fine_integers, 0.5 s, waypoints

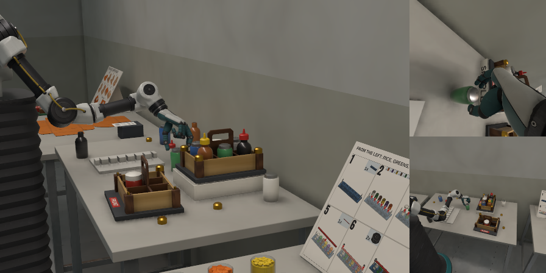R 512 -507 941, -18 -26 -95, 82 -57 0, 51, tips 15 14 125, 23 80 125, 7 79 125, -10 41 66, -22 39 60. Base. Camera -465 -2212 1431, 53 82 -23, 84 -55 -2
51244,-50710,94096,26242,13668,-4315,5051,1495,1397,12451,2336,7970,12543,657,7926,12516,-982,4071,6608,-2171,3923,5962,0,0,0

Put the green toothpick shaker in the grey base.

51236,-50640,93432,26247,13646,-4296,4237,1495,1797,12451,2336,7470,12543,657,7426,12516,-985,4084,6611,-2151,3953,5947,-14,3,0
